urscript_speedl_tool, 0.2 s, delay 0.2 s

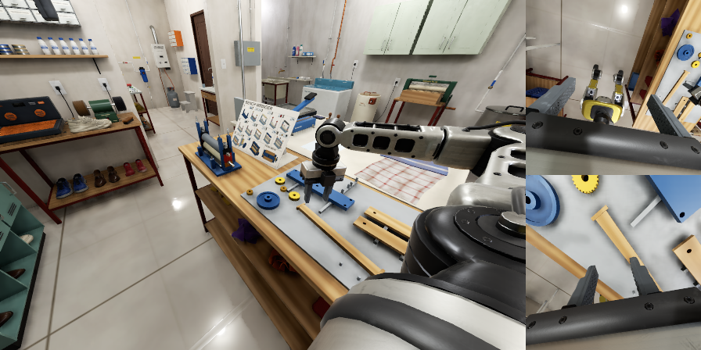R 166 364 410, 0 100 0, 99 0 15, 50. L -245 -39 180, 0 100 0, 77 0 64, 110. Base. Head -40 34. Camera 492, 0 56 83, 100 0 0

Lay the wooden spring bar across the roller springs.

speedl(in_tool([-0.110, 0.058, 0.083, 0.02, 0.03, -0.67]), a=5) # right
rq_move(140) # right
speedl(in_tool([0.000, 0.000, 0.000, 0.00, 0.00, 0.00]), a=5) # left
rq_move(0) # left
set_base([0.000, 0.000, 0.00])
set_head([0.00, 0.00])
